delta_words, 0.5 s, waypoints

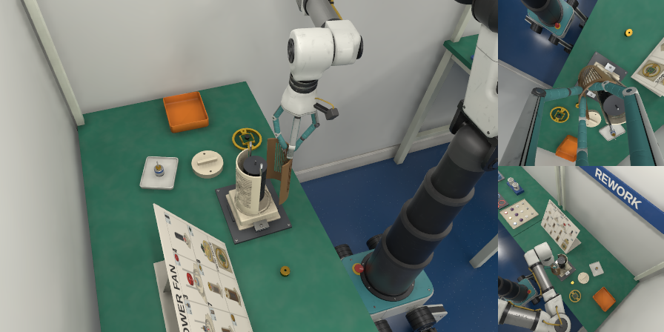R 129 750 667, 0 100 0, -94 0 -34, 16, tips 0 -3 197, 16 13 199, -16 13 199. Base. Camera 979, 2 78 63, 100 -3 0

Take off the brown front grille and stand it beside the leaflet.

R right 22 up 13 near 82 cw 1 tipleft 1 close 2t500508497i500496500m501495499 B500500500
